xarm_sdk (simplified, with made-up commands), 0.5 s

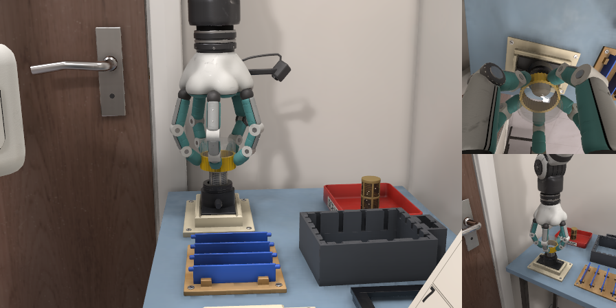R 615 96 100, 0 0 -100, -100 5 0, 46, tips 0 -30 146, 30 -10 146, 18 26 146, -18 25 146, -28 -9 145. Camera -43 -414 307, 78 58 -24, 59 -81 -1
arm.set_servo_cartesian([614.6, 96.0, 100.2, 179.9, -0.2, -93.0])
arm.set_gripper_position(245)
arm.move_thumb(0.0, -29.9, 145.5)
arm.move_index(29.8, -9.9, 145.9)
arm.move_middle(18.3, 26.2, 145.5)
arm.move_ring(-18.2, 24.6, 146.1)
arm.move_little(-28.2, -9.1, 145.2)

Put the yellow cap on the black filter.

arm.set_servo_cartesian([612.4, 97.1, 84.4, 179.9, 0.0, -92.2])
arm.set_gripper_position(165)
arm.move_thumb(0.0, -4.8, 131.1)
arm.move_index(-6.1, 1.9, 122.9)
arm.move_middle(-2.1, -3.3, 123.7)
arm.move_ring(4.4, -6.1, 122.2)
arm.move_little(5.2, 1.5, 123.6)
